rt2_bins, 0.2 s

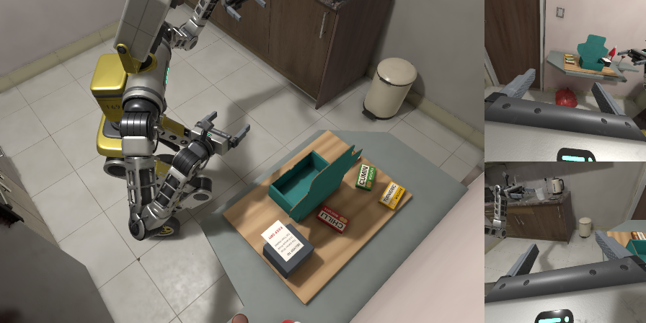R 325 -199 216, 53 82 -21, 85 -53 9, 110. L 403 323 239, 60 -79 -12, -80 -60 -5, 110. Base. Camera 378 -863 1025, -2 54 -84, 100 -1 -3

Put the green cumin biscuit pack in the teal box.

0 128 128 128 128 128 128 0 129 127 128 128 128 128 0 154 127 107
